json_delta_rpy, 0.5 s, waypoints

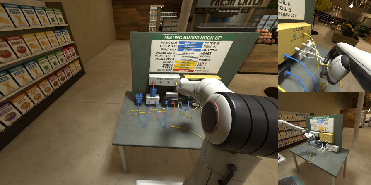R 631 -259 1059, 34 -17 -93, -1 -98 17, 0, tips 24 52 154, 26 79 157, 9 65 88, -14 61 79, -31 59 72. Base. Camera 28 160 1584, 81 3 -59, 4 -100 0

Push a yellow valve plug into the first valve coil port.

{"arm": {"position": {"x": 76.9, "y": -52.8, "z": 25.8}, "thumb": {"thumb_x": 3.0, "thumb_y": 13.5, "thumb_z": -7.0}, "index": {"index_x": 2.0, "index_y": -12.0, "index_z": -7.0}, "middle": {"middle_x": 0.0, "middle_y": -1.0, "middle_z": 1.0}, "ring": {"ring_x": -0.2, "ring_y": 0.0, "ring_z": -0.1}, "little": {"little_x": 0.6, "little_y": 0.0, "little_z": 0.1}}}
